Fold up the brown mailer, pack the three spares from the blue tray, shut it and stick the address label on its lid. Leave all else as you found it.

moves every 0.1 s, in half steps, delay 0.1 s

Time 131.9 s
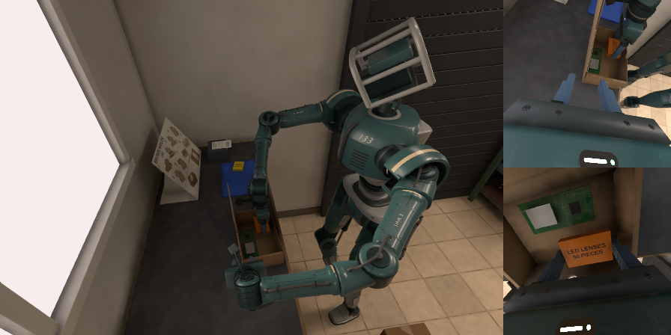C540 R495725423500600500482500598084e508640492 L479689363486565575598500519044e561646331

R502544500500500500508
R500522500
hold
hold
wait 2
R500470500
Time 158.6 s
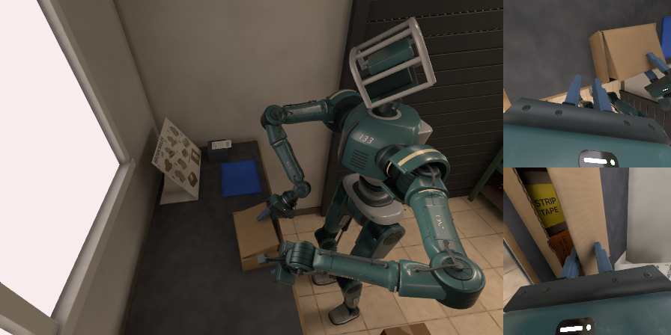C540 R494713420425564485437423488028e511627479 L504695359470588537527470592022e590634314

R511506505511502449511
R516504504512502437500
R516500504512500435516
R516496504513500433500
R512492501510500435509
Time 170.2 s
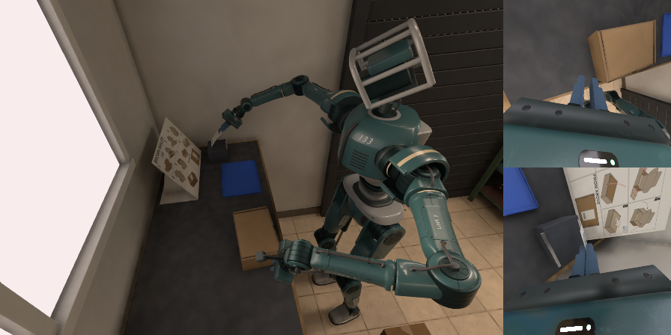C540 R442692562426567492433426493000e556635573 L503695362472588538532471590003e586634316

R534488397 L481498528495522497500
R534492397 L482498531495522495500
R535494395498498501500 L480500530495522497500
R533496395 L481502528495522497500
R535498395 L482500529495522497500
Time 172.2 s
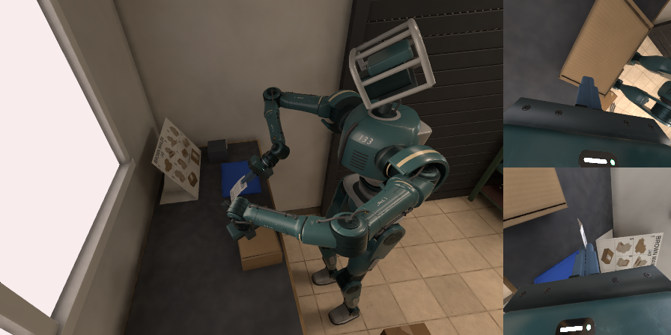C540 R478693452425565488436424489000e511634527 L482697392507597525588483544000e544634348

R535508395500498500500e473510388 L482506529493522502500
R534510397 L482508529493522502500e474500545
R534510397500498500500 L481506528493522502500e476496548
R534510399 L481506528495522503500
R530510413 L483506525495518503500
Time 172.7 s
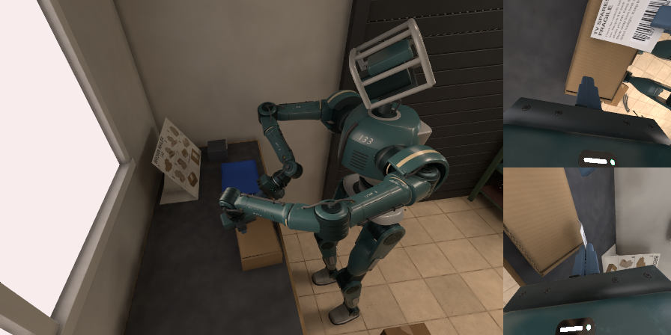C540 R487696424425565487436424489000e507638497 L477699400509598517596486526000e538635360

R523506434500498502500 L487504519496514501500
R513502464 L493502511498508501500
hold
R500500500
hold
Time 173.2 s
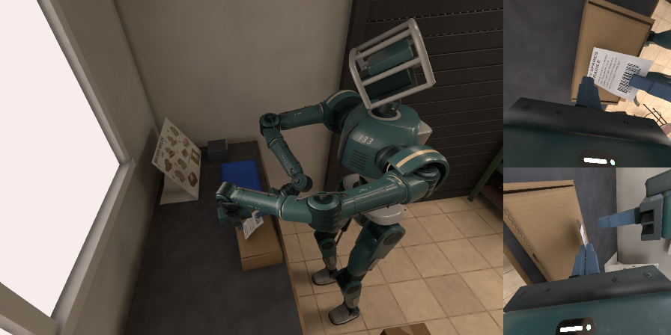C540 R491697413424564486437423488000e509641488 L475700403510599514598488517000e537635364

R500502500
R504512501
R510526501 L501502502
R516536500 L511510515
R518540502 L522520528
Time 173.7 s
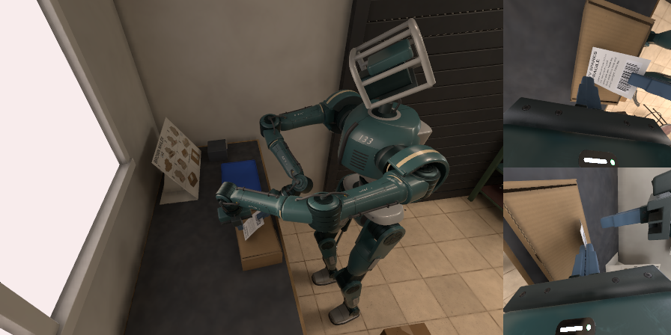C540 R493700413425564486437423488000e509644487 L475700404509599514598488518000e537635364

R518542502 L533528541
R516540502 L537536549
R512538503 L530544538
R506532501 L517548523
R504526501 L508544510
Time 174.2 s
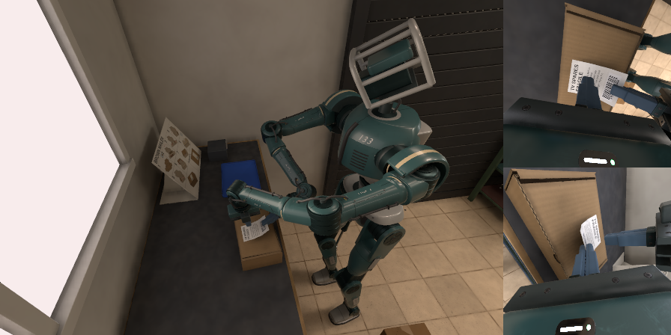C540 R497711413424564486437423488000e510650486 L483709414509599514598488518000e537640363

R502520500e501504496 L501536502e498514510
R502512500 L500526500
L498516500
hold
hold
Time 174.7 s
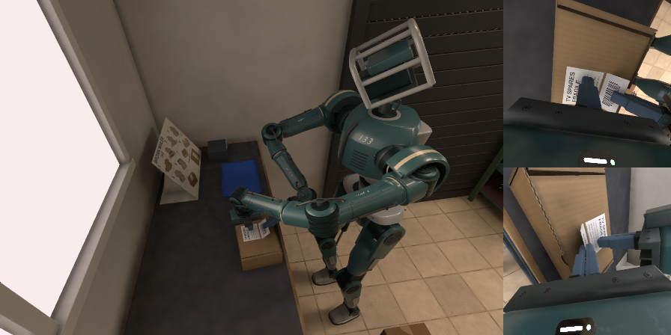C540 R497714413424564486437423488000e511651485 L483716415510599514598488518000e537642365

R498498500498500500514 L498508500
R496494499
R496492499
R496494499
R506494501 L500510500
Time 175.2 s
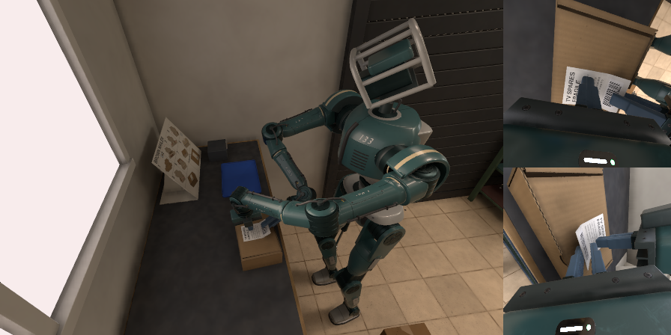C540 R497713413424564486437423489014e511651485 L483716415510599514598488518000e537642365

R518490502
R533484506
R541476510500500498516
R536458519501502496500
R524444535500506492500
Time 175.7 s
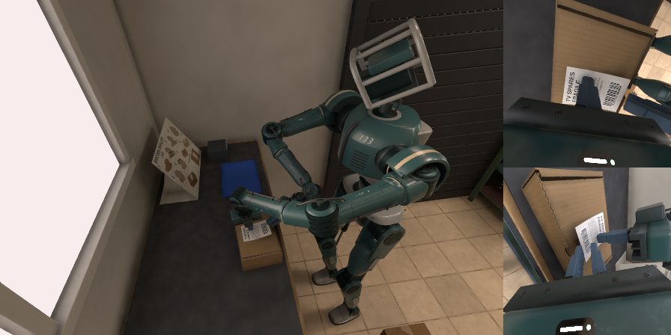C540 R504708415425565486436424489024e510649486 L483716415509599514598488518000e537642365

R495448563498512485500e483464566
R463460588495518478500e485462601
R446468602494522474500
R445472604494522474500
R447478602492522473500
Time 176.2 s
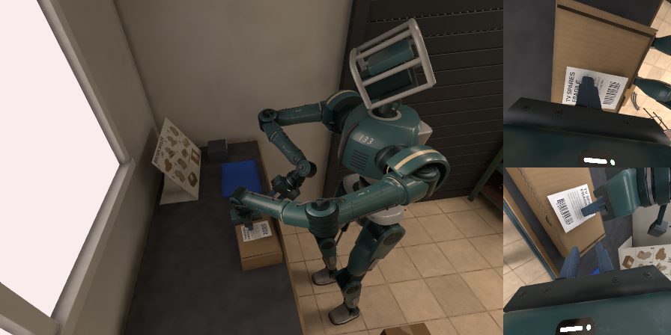C540 R499696435436576493423436501030e508641512 L483716415509599514598488518000e537642365

R447482602490524475500
R447486604490524475500
R448488600490522475500e543482608
R454492585489518479500
R463494565491514485500
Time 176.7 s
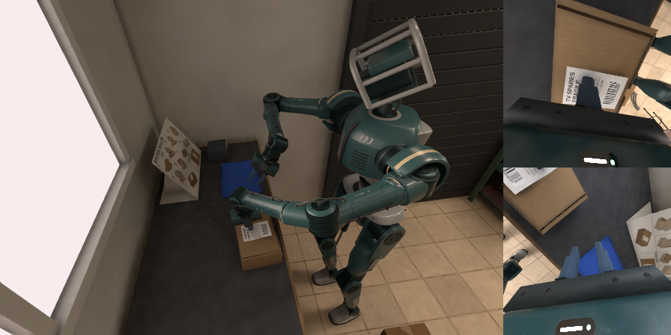C540 R487692460453588497414454521030e516638536 L483716415509599514598488518000e537642365

R481500536496508493500
R493502513
hold
hold
hold
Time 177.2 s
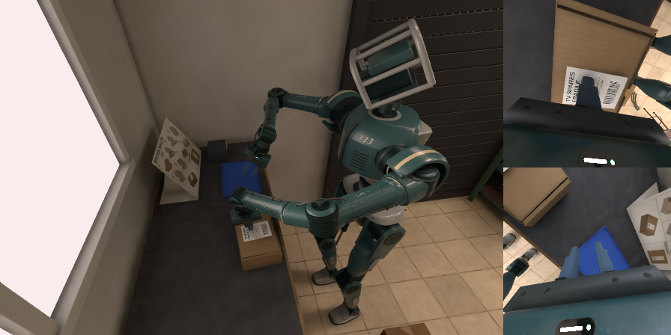C540 R482692469458591496412461528030e520637544 L483716415509599514598488518000e537642365

hold
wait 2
R496502499 L500514498484502513500
L501514496471502524500
R498502500 L503500495477502517500
L502486490
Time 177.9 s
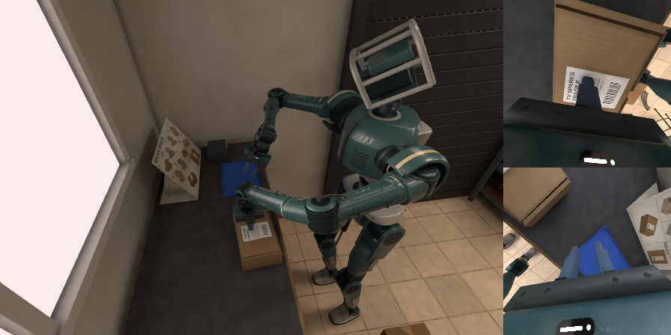C540 R482692469458591496412461528030e520637544 L484716414498600500598501517000e536639365

L505486472498500500500
L509500457e512488468
L506514467
L503520486
L500516500
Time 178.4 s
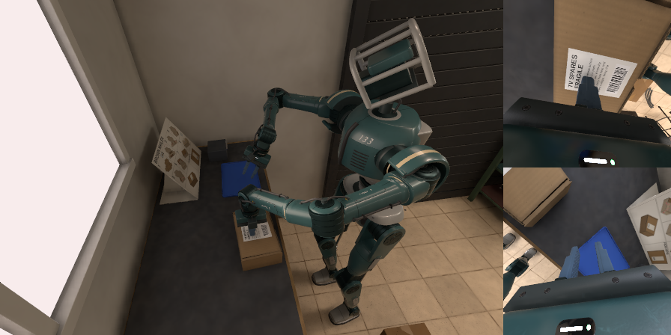C540 R482692468458591496412461528030e520637544 L485716408499600500598501517000e538637360

L500510500500500500500
L500498500
L508484502
L537484507
L567496513
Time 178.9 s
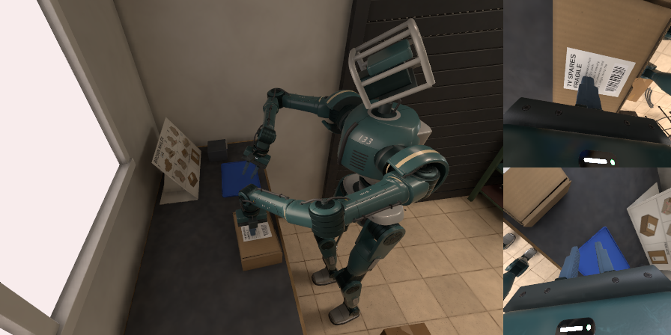C540 R482692469458591496412461528030e520637544 L488714408498600500598502517000e539635358

L553516511
L519524505
L502520500
hold
L500496500e498492501
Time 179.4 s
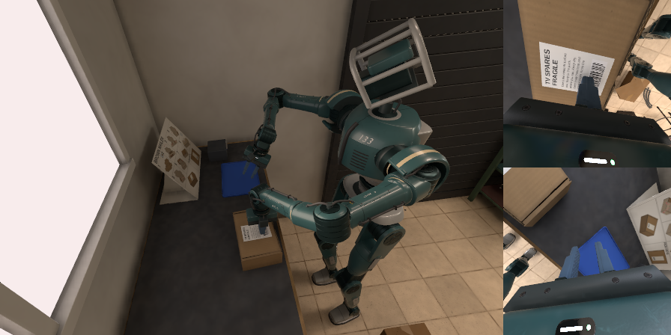C540 R482692469458591496412461528030e520637544 L495717410498600500598502518000e540636355

L499484504e500486502
L494486525e491494518
L491500543e482504537
L493516535
L497520514
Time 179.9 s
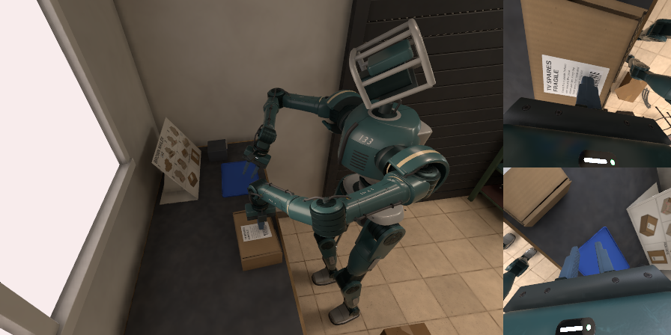C540 R482692469458591496412461528030e520637544 L494716416499600500598501517000e538636361

L498516500
hold
hold
hold
hold
L500486498
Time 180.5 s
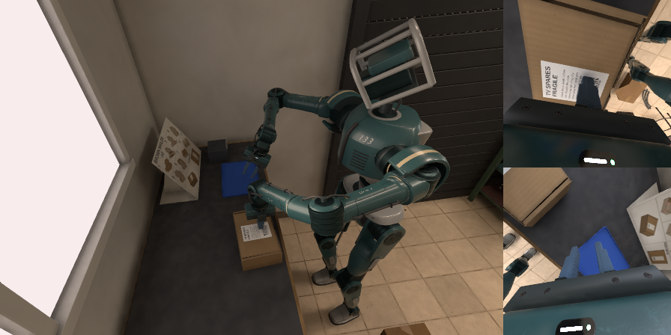C540 R482692469458591496412461528030e520637544 L494717416498600500598502517000e538636361

L501458494500498500530
L507434473502494499500
L514430444505488497500e529458443
L519444418507480496500e544464424
L521458406509478496500
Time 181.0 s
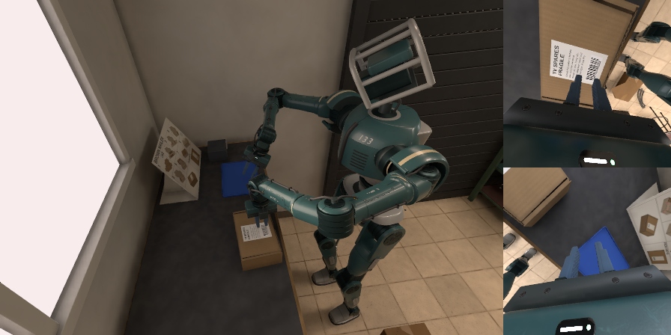C540 R482692469458591496412461528030e520637544 L496704408499600502597500524026e541630354

L523466401509476496500
L523468401509476496500
L525472399512476495500e569494429
L523476399511476497500e572494436
L524480397509476496500e572496444
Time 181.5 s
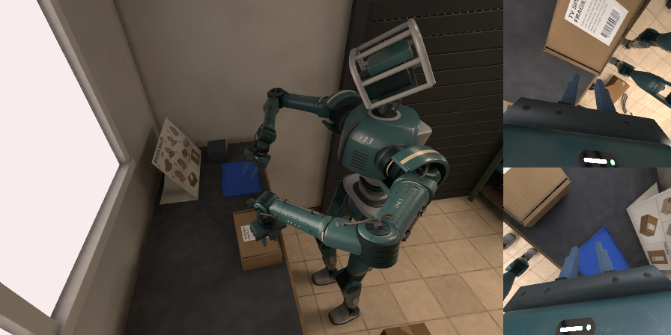C540 R482692469458591496412461528030e520637544 L502695379501599513588493546030e562626329

L523484401509478498500
L520486414509480498500
L517490434507484498500
L509496463502490499500
L503500486
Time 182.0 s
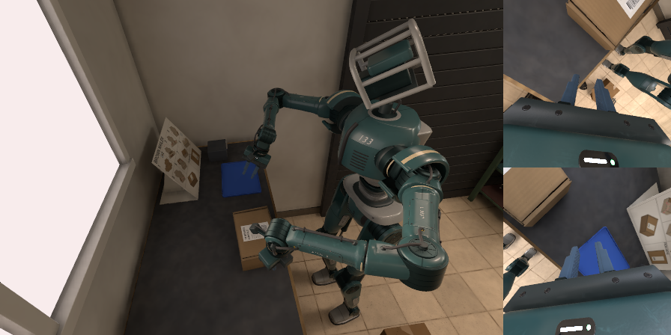C540 R482692469458591496412461528030e520637544 L507691359500598519580488559030e576627320

L500500500500500500500
hold
hold
hold
hold
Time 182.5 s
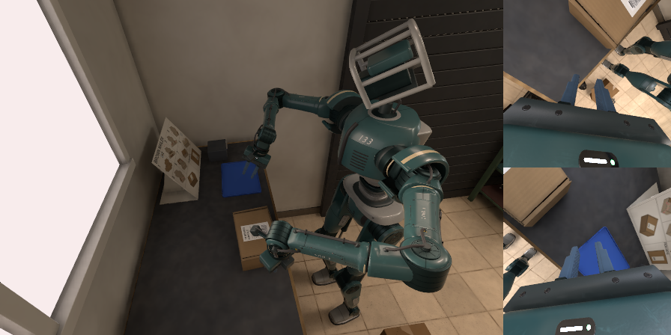C540 R482692469458591496412461528030e520637544 L507691359500598519580488559030e576627320

hold
hold
hold
